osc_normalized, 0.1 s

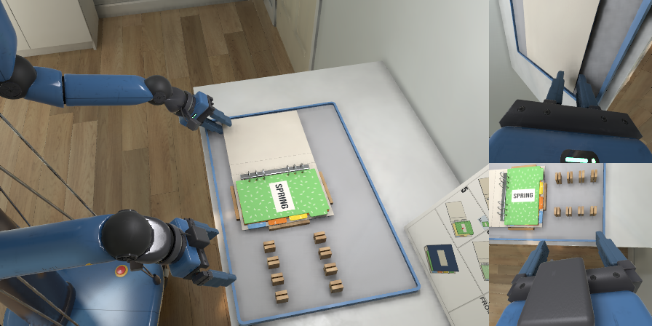R 516 -123 140, 56 24 -79, 39 -92 -1, 94. L 484 336 32, 69 15 -71, -69 -16 -70, 27. Camera 602 -488 888, -5 63 -78, 100 4 -3

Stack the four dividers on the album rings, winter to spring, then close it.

[0.000, 0.000, 0.000, 0.000, 0.000, 0.000, -1.00, 0.005, 0.002, 0.007, 0.028, -0.018, -0.028, 0.44]
